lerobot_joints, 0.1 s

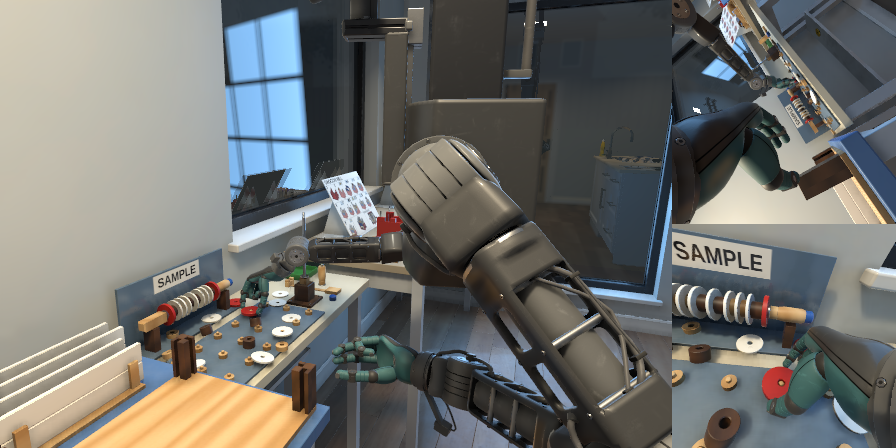R joints -9 42 0 99 33 -45 48, 521 -420 26, 22 35 -91, 86 -51 1, 36, tips 15 12 125, 15 81 126, 6 44 74, -10 40 66. L joints -44 35 -57 125 -126 -45 21, 188 42 129, 97 23 -2, -23 97 -1, 45, tips 15 -17 124, 24 -77 126, 7 -77 125, -10 -40 66. Torso joints 371. Base. Camera 90 781 557, 14 -97 -22, -99 -15 0
{"right_j1.pos": -9.3, "right_j2.pos": 41.6, "right_j3.pos": 0.3, "right_j4.pos": 99.5, "right_j5.pos": 32.9, "right_j6.pos": -44.9, "right_j7.pos": 48.2, "right_grip.pos": 37, "right_thumb_x.pos": 15.3, "right_thumb_y.pos": 11.7, "right_thumb_z.pos": 124.8, "right_index_x.pos": 15.3, "right_index_y.pos": 81.0, "right_index_z.pos": 125.7, "right_middle_x.pos": 6.3, "right_middle_y.pos": 43.9, "right_middle_z.pos": 74.3, "right_ring_x.pos": -9.8, "right_ring_y.pos": 39.9, "right_ring_z.pos": 65.7, "left_j1.pos": -43.8, "left_j2.pos": 34.7, "left_j3.pos": -57.3, "left_j4.pos": 125.0, "left_j5.pos": -125.8, "left_j6.pos": -45.0, "left_j7.pos": 21.0, "left_grip.pos": 47, "left_thumb_x.pos": 15.5, "left_thumb_y.pos": -16.6, "left_thumb_z.pos": 124.1, "left_index_x.pos": 23.6, "left_index_y.pos": -76.9, "left_index_z.pos": 125.8, "left_middle_x.pos": 6.5, "left_middle_y.pos": -77.2, "left_middle_z.pos": 125.4, "left_ring_x.pos": -10.1, "left_ring_y.pos": -40.1, "left_ring_z.pos": 65.9, "t1.pos": 371.4, "forward.pos": 0.0, "left.pos": 0.0, "turn_left.pos": 0.0}

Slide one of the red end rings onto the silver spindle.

{"right_j1.pos": -9.3, "right_j2.pos": 41.6, "right_j3.pos": 0.3, "right_j4.pos": 99.5, "right_j5.pos": 32.9, "right_j6.pos": -44.9, "right_j7.pos": 48.2, "right_grip.pos": 27, "right_thumb_x.pos": 15.3, "right_thumb_y.pos": 20.6, "right_thumb_z.pos": 123.3, "right_index_x.pos": 15.7, "right_index_y.pos": 70.6, "right_index_z.pos": 124.2, "right_middle_x.pos": 6.3, "right_middle_y.pos": 43.9, "right_middle_z.pos": 72.3, "right_ring_x.pos": -9.8, "right_ring_y.pos": 39.9, "right_ring_z.pos": 64.2, "left_j1.pos": -43.8, "left_j2.pos": 34.7, "left_j3.pos": -57.3, "left_j4.pos": 125.0, "left_j5.pos": -125.8, "left_j6.pos": -45.0, "left_j7.pos": 21.0, "left_grip.pos": 47, "left_thumb_x.pos": 15.4, "left_thumb_y.pos": -16.8, "left_thumb_z.pos": 124.1, "left_index_x.pos": 23.7, "left_index_y.pos": -76.9, "left_index_z.pos": 125.8, "left_middle_x.pos": 6.6, "left_middle_y.pos": -77.0, "left_middle_z.pos": 125.4, "left_ring_x.pos": -9.9, "left_ring_y.pos": -40.1, "left_ring_z.pos": 66.2, "t1.pos": 371.4, "forward.pos": 0.0, "left.pos": 0.0, "turn_left.pos": 0.0}
